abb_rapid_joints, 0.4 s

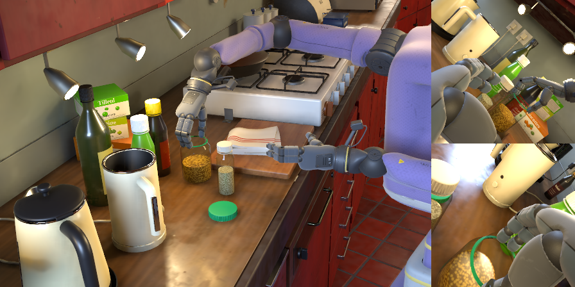R joints -26 98 27 84 103 -48 -9, 499 -578 118, 1 0 -100, 100 9 1, 52, tips 15 9 106, 26 76 107, 7 76 107. L joints 56 -18 -76 68 -12 -11 147, 414 -344 131, -28 -96 1, -96 28 0, 83, tips 17 22 99, 26 -103 100, 7 -103 100. Torso joints 340. Camera 1391 261 666, -69 -59 -42, -63 77 -5
T_ROB_R: MoveAbsJ [-26.1,98.0,27.0,84.3,103.0,-48.2,-9.5], vmax, fine, tool0;
T_ROB_R: g_MoveTo 52.0;
T_ROB_R: Set_thumb [15.5,8.7,105.7];
T_ROB_R: Set_index [26.3,76.3,106.8];
T_ROB_R: Set_middle [7.2,76.3,106.8];
T_ROB_L: MoveAbsJ [56.0,-17.9,-76.2,67.7,-12.3,-10.6,146.5], vmax, fine, tool0;
T_ROB_L: g_MoveTo 82.6;
T_ROB_L: Set_thumb [16.9,21.7,98.6];
T_ROB_L: Set_index [26.3,-102.7,99.8];
T_ROB_L: Set_middle [7.2,-102.7,99.8];
Set_torso [339.6];

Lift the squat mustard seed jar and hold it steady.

T_ROB_R: MoveAbsJ [-17.8,95.5,28.3,87.6,98.3,-57.4,-5.7], vmax, fine, tool0;
T_ROB_R: g_MoveTo 37.0;
T_ROB_R: Set_thumb [20.4,49.4,92.7];
T_ROB_R: Set_index [26.3,46.3,98.8];
T_ROB_R: Set_middle [7.2,58.6,103.8];
T_ROB_L: MoveAbsJ [56.0,-17.8,-76.2,67.8,-12.4,-10.7,146.5], vmax, fine, tool0;
T_ROB_L: Set_thumb [16.5,21.6,98.1];
